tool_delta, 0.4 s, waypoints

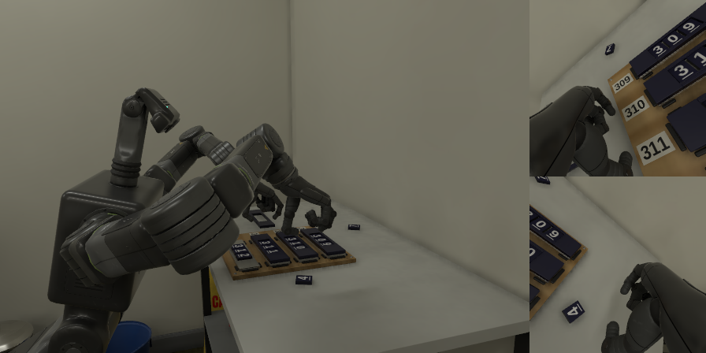R 85 284 820, 0 100 -1, 96 0 29, 27, tips 16 17 107, 16 75 108, 7 44 74, -10 41 66, -21 39 59. L -15 354 1176, 0 100 -1, -96 0 -27, 38, tips 15 -10 113, 15 -83 114, 6 -43 74, -10 -40 66, -21 -39 59. Base. Camera 404, -1 19 98, 100 3 0

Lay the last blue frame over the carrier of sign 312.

R501500501500500500500t500500500i500500500m500500499r500500499l500500499 L347469516500499500501t500501500i500500499m500500499r500500500l500500500 B500500500
